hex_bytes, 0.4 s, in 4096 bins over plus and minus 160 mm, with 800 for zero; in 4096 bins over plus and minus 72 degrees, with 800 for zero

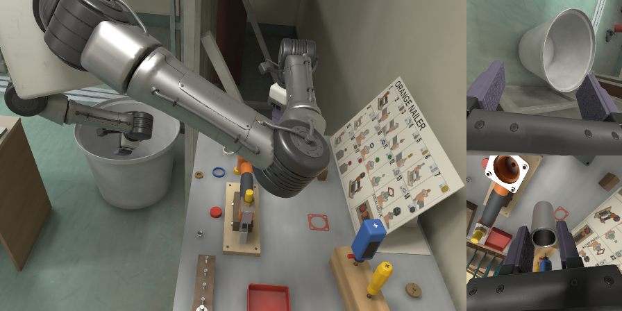R 176 582 789, 1 100 0, 70 -1 71, 32. L -321 903 1042, -53 72 45, -3 -54 84, 94. Base. Camera 891, 5 67 74, 100 -8 0

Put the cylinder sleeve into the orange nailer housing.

A8C5D38F57F98016A1FFF800800800800800800000800800800
